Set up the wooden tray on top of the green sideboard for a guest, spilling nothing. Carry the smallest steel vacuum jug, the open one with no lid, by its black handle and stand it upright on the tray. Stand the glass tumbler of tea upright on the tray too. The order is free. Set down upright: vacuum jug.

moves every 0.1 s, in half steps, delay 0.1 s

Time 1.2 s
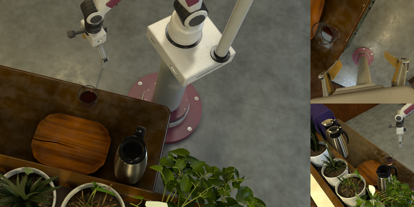C565 R478880483500600500447500585144

hold
R499500494
R500500486498498502500
R500500470495498507500
R502502451491496513484
R501502427488494518500
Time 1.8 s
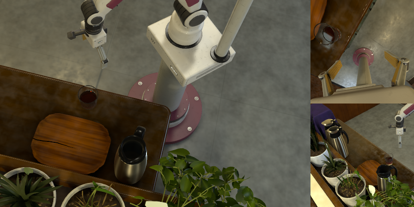C565 R478880480498600498446500584140

R503504409486492520492
R502504395484490522500
R503504391483490524500
R502504399483492524500
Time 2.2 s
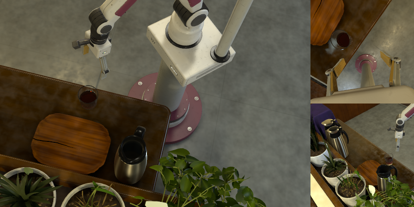C565 R479881463486598490442500581124

R502504413484492520500
R500506434488494516500
R501504454491496509500
R501504476495498505500
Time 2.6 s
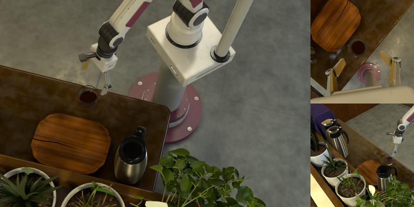C565 R479882448475595481438499579124

R501502490
hold
hold
hold
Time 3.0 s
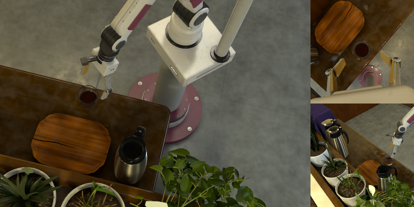C565 R480882446474594479438500578124

R498508498
R495518495
R488540487500498500500
R486556482
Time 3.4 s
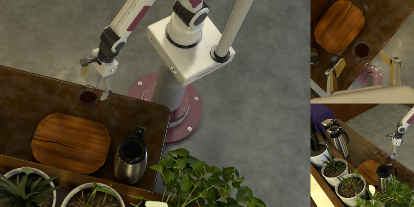C565 R479885445474594479437500578124

R480574480
R480578480
R478574484
R482564486498500502460
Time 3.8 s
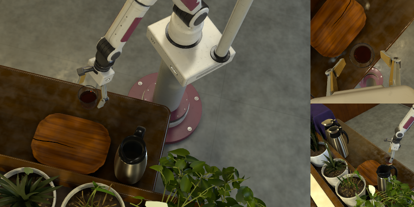C565 R475899441474594479437500578124

R487548489498500502460
R491534493500500500460
R496516496500500500500
R498506498
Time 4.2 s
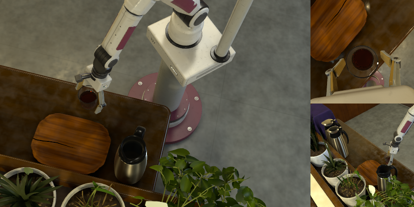C565 R473906440474594479437500578113

R500500500500500500460
R500500500500500500470
R500500500
hold
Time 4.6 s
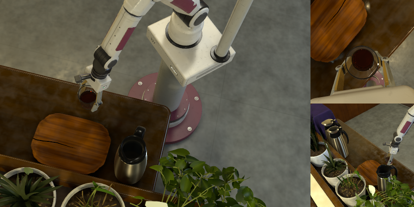C565 R473906440474594478437500578078

hold
hold
hold
hold
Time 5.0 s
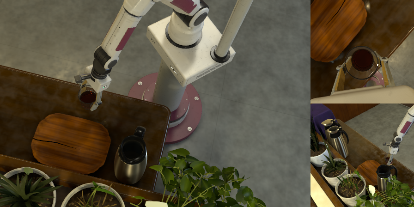C565 R473906440474594478437500578077

hold
R498496498
hold
hold
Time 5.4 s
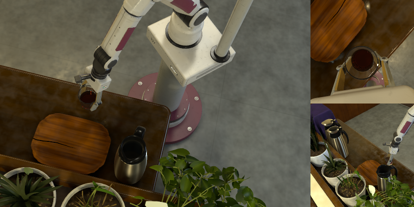C565 R473906440474594478437500578077

hold
R500490500
R500480500
R498464496
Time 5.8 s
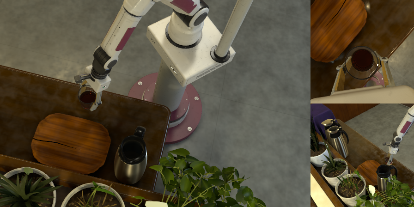C565 R473905440473594478437500578077

R493454491500498500500
R485448480500494500500
R476454471500490500500
R464468454500486500500
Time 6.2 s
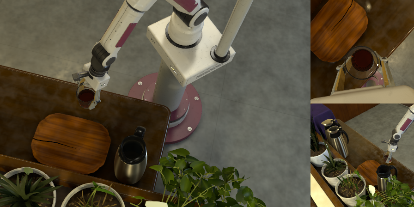C565 R471897437474594478435500576077

R453482441500482500500
R439494425500478500500
R429496412498474502500
R422498403498472502500
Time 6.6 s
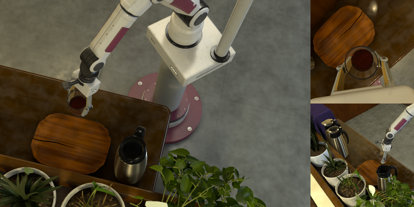C565 R461895424478594475425500567077

R420498401498472502500
R422498405498474500500
R429498412498476500500
R441498428498480502500
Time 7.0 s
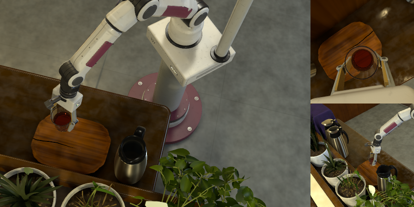C565 R447895406483594472415501553077

R455502445498484502500
R469510463498490502500
R479522476
R488534487498498500500
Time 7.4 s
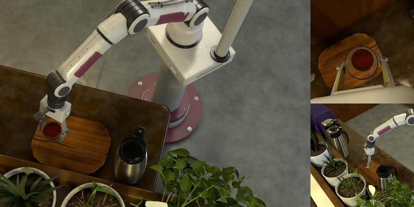C565 R441897398485594470411500546077

R495540495
R500534500
R500526502
R500512502
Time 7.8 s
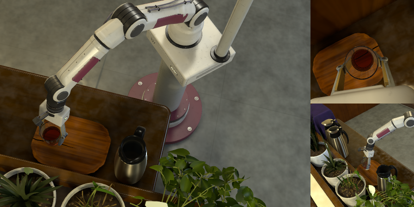C565 R440904397485594469411500546077

hold
R500498500
hold
hold
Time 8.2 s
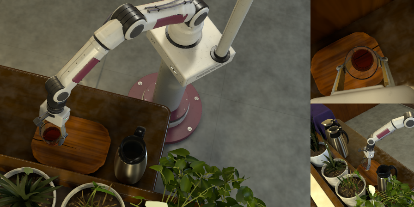C565 R440904398485594469411500546077

R500500500500500502540
R500500500500500502540
R500500500500500500540
R500498500500500500540
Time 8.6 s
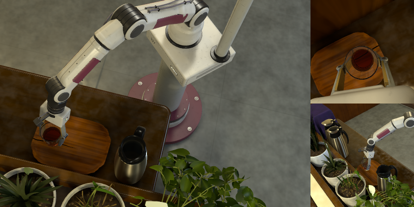C565 R440905397484594470411500546079

R500498500500500500540
R500500500500500500527
hold
hold
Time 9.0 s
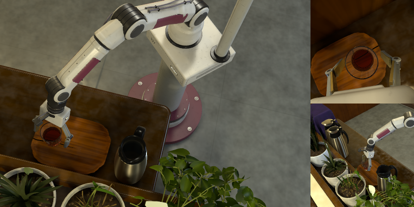C565 R440904397484594469411500546124

hold
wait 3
R502502502
hold
hold
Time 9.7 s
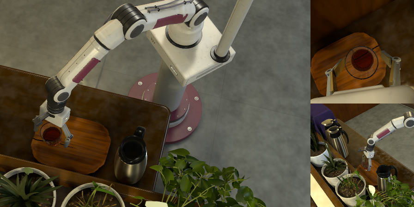C565 R440905398484594469411500546124

hold
R495492493500498504500
R490482483499496508500
R484462468498492516500
R483446456495490525500
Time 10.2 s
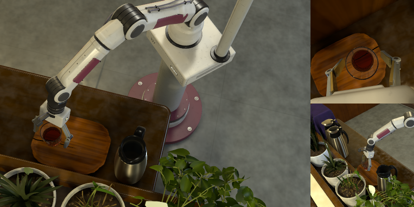C565 R439903396482593469411497545124

R485434443494486533500
R493434438492482537500
R501440439493480539500
R514450446493480541500
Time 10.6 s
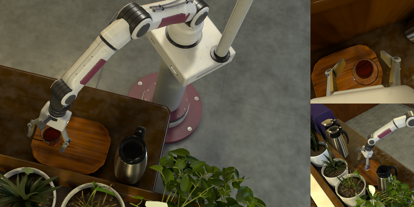C565 R437891386467587463409481537124

R525462457491478541500
R538470465491476539497
R547476474488472534500
R550480480487470530479
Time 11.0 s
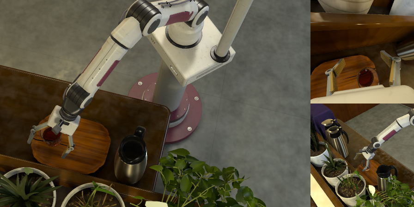C565 R442884378453574452412460525124

R541486487488474522500
R533492490491480513500
R527494491493484507500
R525496493493484505500
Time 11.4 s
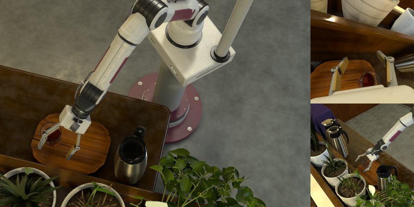C565 R449882376452564441415450516103

R524496495495486507500
R528492495493480507485
R537488492489472509500
R543486491485462508470
